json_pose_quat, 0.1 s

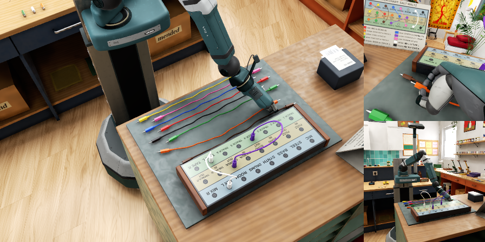R 550 420 23, -2 53 -85, 100 4 0, 1, tips 18 34 106, 19 56 108, 6 44 64. Base. Camera 1245 -135 1147, -56 16 -81, 38 92 -7
{"arm": {"position": [0.550, 0.420, 0.023], "rotation": [0.198, -0.665, -0.694, -0.192], "gripper": 0.001, "thumb": [0.018, 0.034, 0.106], "index": [0.019, 0.056, 0.108], "middle": [0.006, 0.044, 0.064]}, "base": [0.000, 0.000, 0.000]}

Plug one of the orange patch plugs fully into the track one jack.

{"arm": {"position": [0.550, 0.421, 0.025], "gripper": 0.000, "thumb": [0.018, 0.039, 0.104], "index": [0.020, 0.051, 0.105], "middle": [0.006, 0.045, 0.063]}}
